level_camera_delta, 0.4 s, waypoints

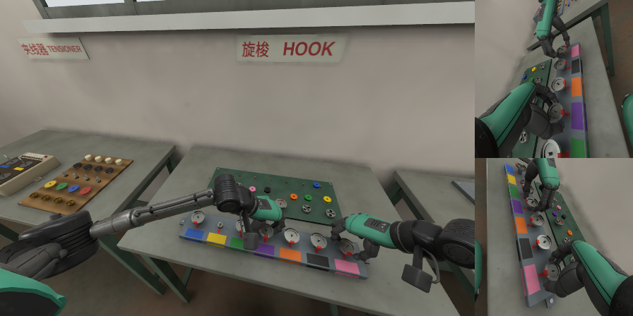R 286 471 200, 0 100 0, -56 0 83, 38, tips 15 20 124, 24 72 125, 6 73 125, -10 42 56, -22 42 51. L 76 470 247, 0 100 1, -96 0 -29, 38, tips 15 -20 124, 24 -73 125, 6 -73 126, -10 -43 56, -22 -42 51. Base. Camera 524, -1 62 78, 100 2 0

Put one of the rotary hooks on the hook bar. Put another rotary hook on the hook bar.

R500489500500500500508t500496500i500506500m500506500r500499501l500500500 L500488500500500500509t500505500i500495500m500495500r500501504l501502502 B500500500
